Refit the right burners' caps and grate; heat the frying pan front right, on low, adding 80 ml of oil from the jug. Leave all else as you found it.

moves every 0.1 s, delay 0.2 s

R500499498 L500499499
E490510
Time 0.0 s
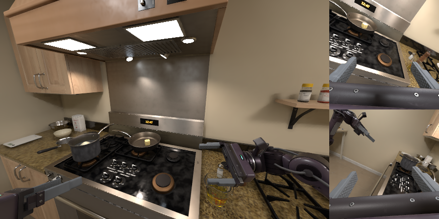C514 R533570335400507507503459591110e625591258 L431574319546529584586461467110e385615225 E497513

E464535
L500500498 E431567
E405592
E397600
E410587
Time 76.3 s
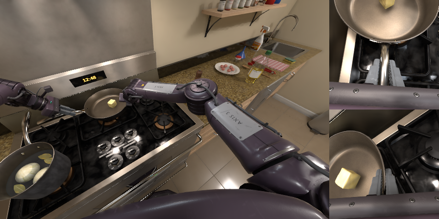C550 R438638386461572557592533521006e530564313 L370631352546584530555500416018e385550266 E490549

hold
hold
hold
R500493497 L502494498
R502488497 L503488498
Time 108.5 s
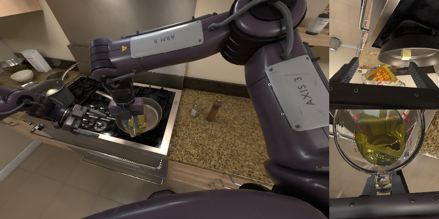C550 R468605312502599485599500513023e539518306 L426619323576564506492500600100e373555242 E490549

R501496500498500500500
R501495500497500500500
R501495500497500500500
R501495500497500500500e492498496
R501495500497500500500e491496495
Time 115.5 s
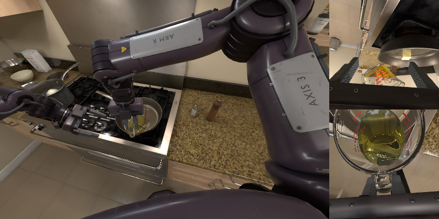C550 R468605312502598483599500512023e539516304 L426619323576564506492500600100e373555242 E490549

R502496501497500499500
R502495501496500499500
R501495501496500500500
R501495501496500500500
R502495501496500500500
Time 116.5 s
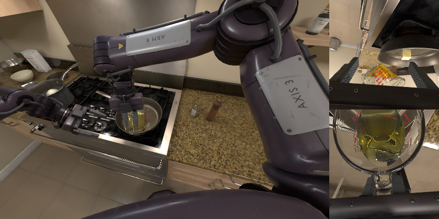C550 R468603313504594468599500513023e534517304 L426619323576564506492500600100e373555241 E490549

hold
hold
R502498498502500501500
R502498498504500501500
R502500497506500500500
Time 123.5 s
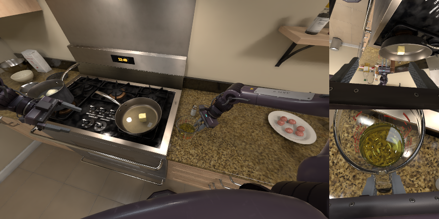C550 R547651339457590492481500598023e615552289 L403605321576565506492500600100e374543244 E490549

hold
hold
hold
R500502499500500499533
hold
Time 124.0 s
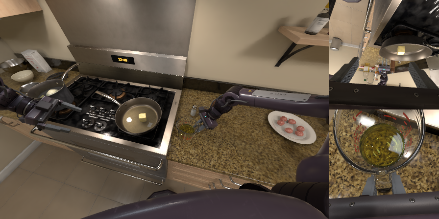C550 R547653339456589491481500598023e615554290 L403605321576565506492500600100e374543244 E490549

R499500498500500500500
hold
hold
R501500499
hold
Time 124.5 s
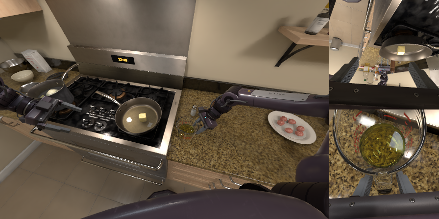C550 R547654339456589491480501598053e615554290 L403605321576565506492500600100e374543244 E490549

hold
R501499499
hold
R502496499
R503492499
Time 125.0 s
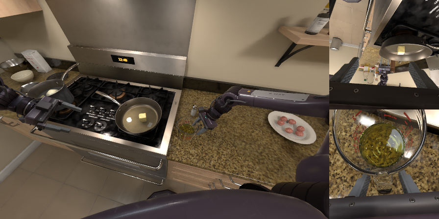C550 R547654339456589491481500598056e615554290 L403605321576565506492500600100e374543244 E490549

R505485500
R507477500
R507470501
R506466500
R504463496
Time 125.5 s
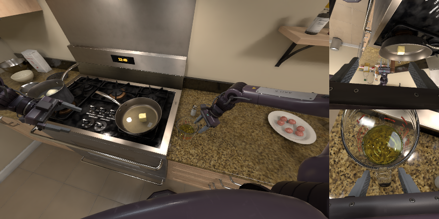C550 R549648340456589491481500598056e617552288 L403605321576565506492500600100e374543244 E490549

R503460491
R501459483
R500459475
R499462472
R498466473
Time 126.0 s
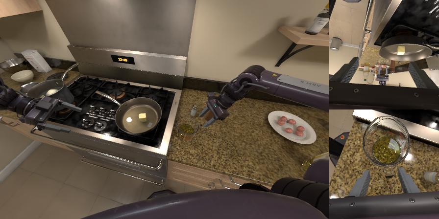C550 R551627336456589491481500598056e621549279 L403605321576564506492500600100e374543244 E490549

R498473478
R499482486
R500491492
hold
R500499498
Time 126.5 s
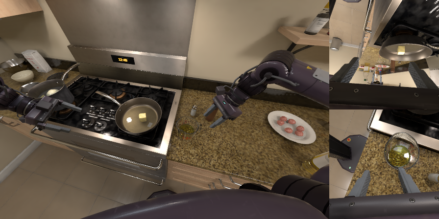C549 R550611325456590492481500598056e626550271 L403605321576564506492500600100e374543245 E490549

hold
hold
hold
hold
R499499500
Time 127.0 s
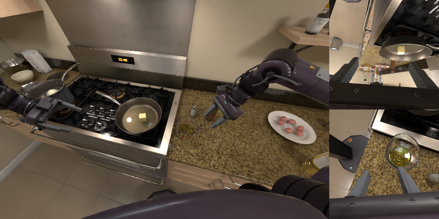C550 R550610324456589491481500598056e626550271 L403605321576565506492500600100e374543244 E490549

hold
R500499499
hold
hold
hold
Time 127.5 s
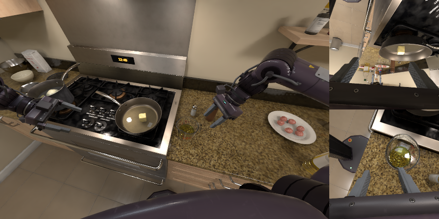C550 R550610324456589491481500598056e626550271 L403605321576565506492500600100e374543244 E490549

hold
hold
hold
hold
hold
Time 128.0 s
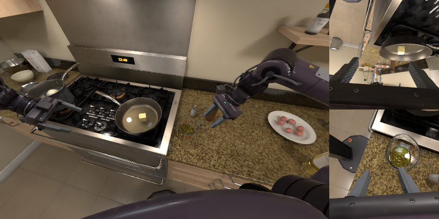C549 R550610324456589491481500598056e626550271 L403605321576565506492500600100e374543244 E490549

hold
hold
hold
hold
hold
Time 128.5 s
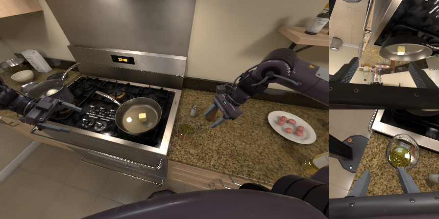C549 R550610324456589491481500598056e626550271 L403605321576565506492500600100e374543244 E490549

hold
hold
hold
hold
hold
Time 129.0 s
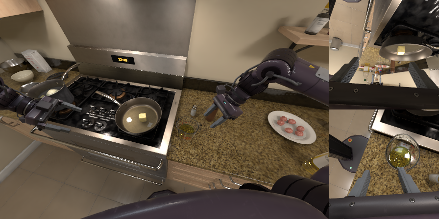C550 R550610324456589491481500598056e626550271 L403605321576565506492500600100e374543244 E490549

done
